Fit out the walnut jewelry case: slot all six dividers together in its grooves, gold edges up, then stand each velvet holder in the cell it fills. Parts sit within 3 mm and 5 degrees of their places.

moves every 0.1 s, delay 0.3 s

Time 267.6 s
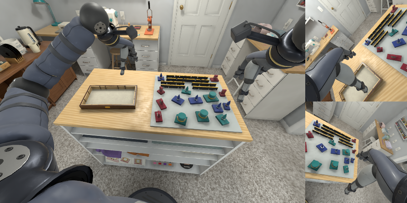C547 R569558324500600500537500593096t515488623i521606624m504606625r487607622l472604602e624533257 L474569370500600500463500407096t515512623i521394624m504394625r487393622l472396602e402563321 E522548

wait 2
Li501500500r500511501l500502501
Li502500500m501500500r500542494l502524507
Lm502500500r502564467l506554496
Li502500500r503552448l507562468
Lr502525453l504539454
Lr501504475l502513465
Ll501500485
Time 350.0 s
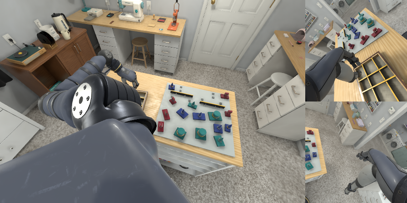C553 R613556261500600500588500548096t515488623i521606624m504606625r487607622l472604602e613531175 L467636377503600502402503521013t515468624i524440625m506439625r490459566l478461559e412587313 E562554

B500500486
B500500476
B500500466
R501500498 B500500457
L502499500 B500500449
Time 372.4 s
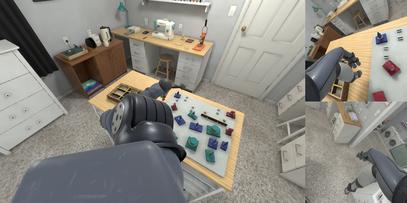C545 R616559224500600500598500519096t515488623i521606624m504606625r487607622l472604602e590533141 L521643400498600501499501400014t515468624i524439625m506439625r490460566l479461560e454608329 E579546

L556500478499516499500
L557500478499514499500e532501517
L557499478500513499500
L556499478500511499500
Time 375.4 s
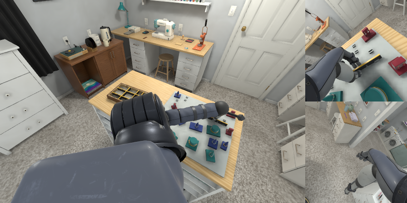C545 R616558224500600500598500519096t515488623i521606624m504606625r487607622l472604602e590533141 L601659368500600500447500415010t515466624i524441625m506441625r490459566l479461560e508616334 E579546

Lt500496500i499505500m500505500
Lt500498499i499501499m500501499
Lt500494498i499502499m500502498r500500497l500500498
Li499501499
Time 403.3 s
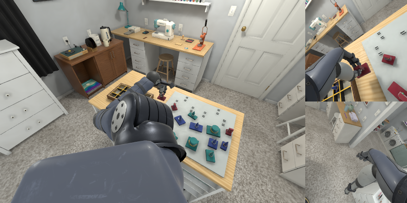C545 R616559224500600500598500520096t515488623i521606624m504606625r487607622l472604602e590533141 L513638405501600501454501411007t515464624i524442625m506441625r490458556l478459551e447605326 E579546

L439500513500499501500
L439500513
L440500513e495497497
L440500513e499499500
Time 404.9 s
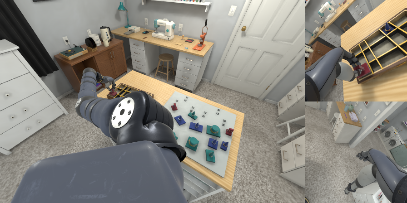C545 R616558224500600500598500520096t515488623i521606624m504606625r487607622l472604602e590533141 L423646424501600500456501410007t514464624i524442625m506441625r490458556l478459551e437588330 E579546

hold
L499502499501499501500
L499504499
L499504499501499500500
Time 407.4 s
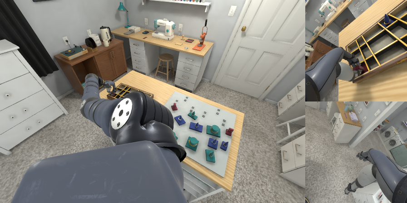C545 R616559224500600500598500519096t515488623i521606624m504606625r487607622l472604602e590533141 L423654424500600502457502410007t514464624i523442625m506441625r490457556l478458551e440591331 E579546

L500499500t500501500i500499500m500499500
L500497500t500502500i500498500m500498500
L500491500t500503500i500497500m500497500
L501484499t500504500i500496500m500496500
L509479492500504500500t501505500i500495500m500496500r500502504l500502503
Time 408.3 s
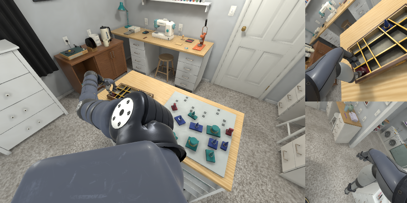C545 R616558224500600500598500520096t515488623i521606624m504606625r487607622l472604602e590533141 L424648422500600502455501411018t514470625i524437625m506436625r490457556l478458551e437591327 E579546

L544500462499524499500r500500502l501501503
L544501463499525499500r500500502
L543500464499526499500r500500502l500500502
L542500464499526500500
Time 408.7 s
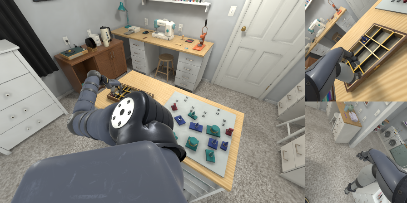C545 R616559224500600500598500519096t515488623i521606624m504606625r487607622l472604602e590533142 L440643409500600502433501426021t515471625i524435625m506435625r490459563l479461556e432596314 E579546

L542500465499525500500
L542501465499525499500
L542500465500526499500
L542500464500525499500
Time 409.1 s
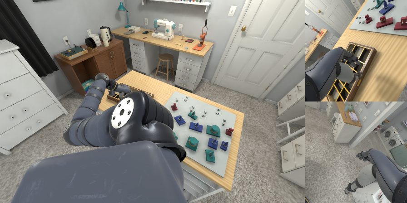C545 R616558224500600500598500519096t515488623i521606624m504606625r487607622l472604602e590533141 L459643393500600501410500456021t515472625i524435625m506435625r490459565l479461559e432599306 E579546

L543500463499525500500
L544500463499525500500
L544501464499523500500
L541504466499520499500
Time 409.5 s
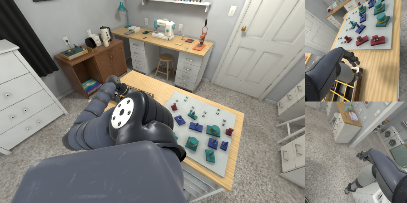C545 R616558224500600500598500519096t515488623i521606624m504606625r487607622l472604602e590533141 L477643377500600501400500492021t515472625i524435625m506435625r490459566l479461560e432600303 E579546

L535508470500517499500
L525511479500512500500
L515511488499507500500
L506507495
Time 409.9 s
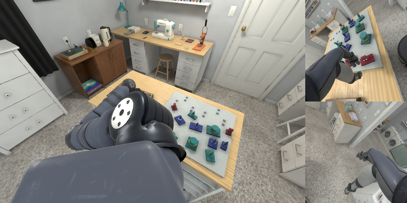C545 R616559224500600500598500519096t515488623i521606624m504606625r487607622l472604602e590533141 L496644361500600500403500526021t515472625i524435625m506435625r490459566l479461560e433602304 E579546

L501503499
hold
hold
L501506499
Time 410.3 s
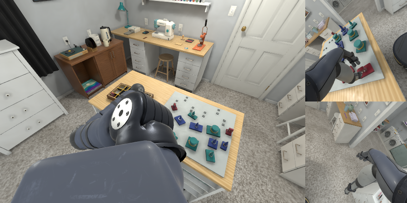C545 R616559224500600500598500520096t515488623i521606624m504606625r487607622l472604602e590533141 L503648355500600500407500538021t515472625i524435625m506435625r490459566l479461560e435604306 E579546

L502512499501500499500
L501513499
L500510500500500500500
L500506500
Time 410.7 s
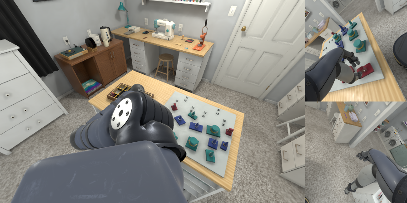C545 R616559224500600500598500519096t515488623i521606624m504606625r487607622l472604602e590533141 L504649355500600500407500538021t515472625i524435625m506435625r490459566l479461560e436604305 E579546

L500502500
hold
hold
Lt500494500i500505500m500504501
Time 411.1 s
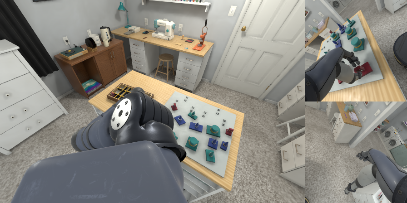C545 R616559224500600500598500519096t515488623i521606624m504606625r487607622l472604602e590533141 L504654355500600500407500538021t515472625i524435625m506435625r490459566l479461560e437605304 E579546

hold
Li500505500m500504500
Lt500495500i500505500m500506500
Lt500495500i500505500m500506500
Lt500499500i500506500
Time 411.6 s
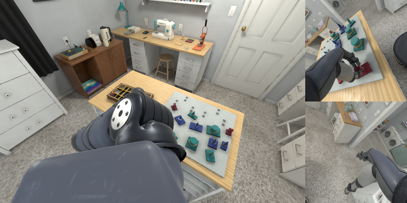C545 R616559224500600500598500519096t515488623i521606624m504606625r487607622l472604602e590533141 L504654355500600500407500538013t515467625i524439625m506438626r490459566l479461560e437605304 E579546

Lt501495498i499502499m500501498
Lt501490496i499503498m500502497r500500498l500499498
Lt502485495i499504498m500503497r500500497l501500497
Lt501487496i499505498m500505498
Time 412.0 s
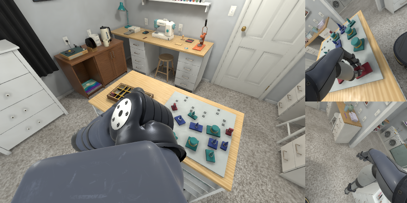C545 R616559224500600500598500519096t515488623i521606624m504606625r487607622l472604602e590533141 L504654355500600500407500538009t515467625i524443626m506442626r490459566l479461560e437605304 E579546

Lt501489497i499506498r500500497l501499497
Lr500500497l501500497
hold
Lr500500497l500500498
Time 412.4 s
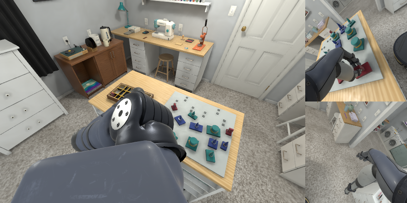C545 R616558224500600500598500520096t515488623i521606624m504606625r487607622l472604602e590533141 L504654355500600500407500538008t515464624i524442626m506441625r490459563l479461557e437605304 E579546

hold
L499495501500499500500
L497486504500497500500r500499498l500499498
L493481510500491500500
L487481519500483500500
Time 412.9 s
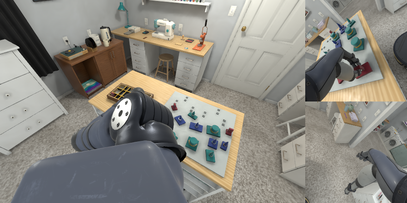C545 R616558224500600500598500520096t515488623i521606624m504606625r487607622l472604602e590533141 L504654355500600500407500538008t515464624i524442626m506441625r490459559l479460553e437605304 E579546

L483485525500477500500r499499498l500499499
L482489526500474500500
L483493525500473500500
L483496525500473500500
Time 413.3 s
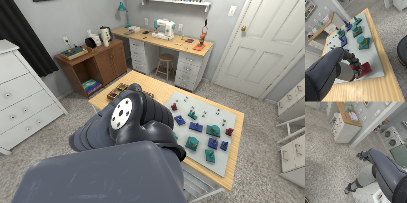C545 R616559224500600500598500520096t515488623i521606624m504606625r487607622l472604602e590533141 L501647359500600500403500524008t515464624i524442626m506441625r491459557l479459552e435604304 E579546

L484497525500473500500
L484498524501473500500
L484499523501473501500
L484500523500473501500e508509496
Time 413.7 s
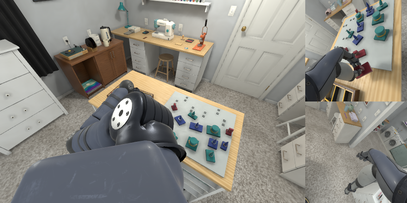C545 R616558224500600500598500520096t515488623i521606624m504606625r487607622l472604602e590533141 L493643371500600500401500484008t515464624i524442626m506441625r490458556l478459551e435604300 E579546

L484500524500473500500
L483501525501473500500
L483501526501474500500
L483501526500476500500
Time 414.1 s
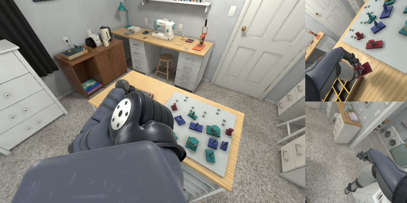C545 R616558224500600500598500520096t515488623i521606624m504606625r487607622l472604602e590533141 L486643381500600500416500446008t515464624i524442626m506441625r490458556l478459551e437607298 E579546

L485503522500480501500
L489506516500485501500
L494506510501491500500
L498503504
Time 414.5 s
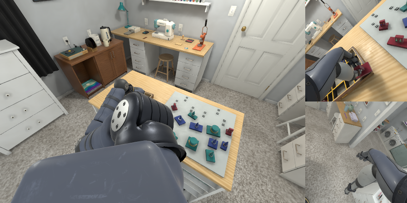C545 R616559224500600500598500520096t515488623i521606624m504606625r487607622l472604602e590533141 L478643392501600500443500418008t515464624i524442626m506441625r490458556l478459551e441610299 E579546

hold
hold
hold
L499502499
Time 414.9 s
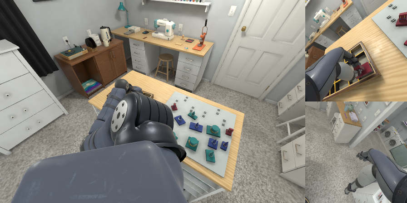C545 R616559224500600500598500519096t515488623i521606624m504606625r487607622l472604602e590533141 L475645397500600501456501410008t515464624i524442626m506441625r490458556l478459551e443612301 E579546

L498505498500499499500
L499505499
L500504500
L500504500
L500505499
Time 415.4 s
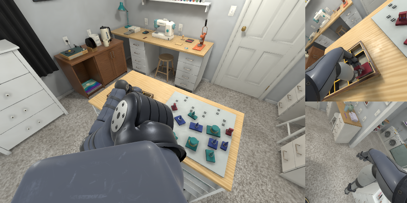C545 R616559224500600500598500519096t515488623i521606624m504606625r487607622l472604602e590533141 L474647397501600501456501410008t515464624i524442626m506441625r490458556l478459551e443613300 E579546

hold
hold
hold
L499501500
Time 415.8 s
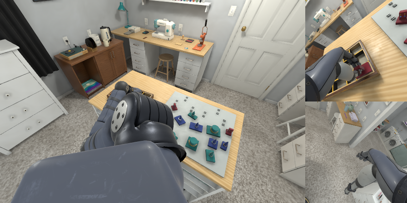C545 R616559224500600500598500520096t515488623i521606624m504606625r487607622l472604602e590533141 L475649397501600501457501410008t515464624i524442626m506441625r490458556l478459551e444613299 E579546

L499503501
L499505501
L500505500
L500506500
L500506500
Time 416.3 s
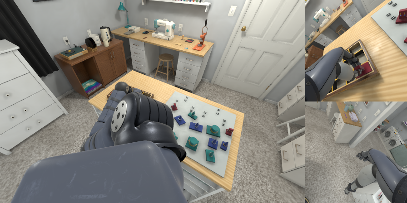C545 R616559224500600500598500520096t515488623i521606624m504606625r487607622l472604602e590533141 L474649397501600501457501410008t515464624i524442626m506441625r490458556l478459551e444613299 E579546

L500505500
L500505500
L500505500
L500504500
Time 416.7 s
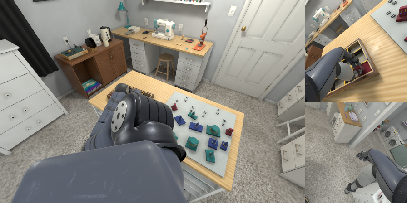C545 R616559224500600500598500520096t515488623i521606624m504606625r487607622l472604602e590533141 L474652397501600501457501410008t515464624i524442626m506441625r490458556l478459551e445614299 E579546

L500503500
hold
hold
L500501500
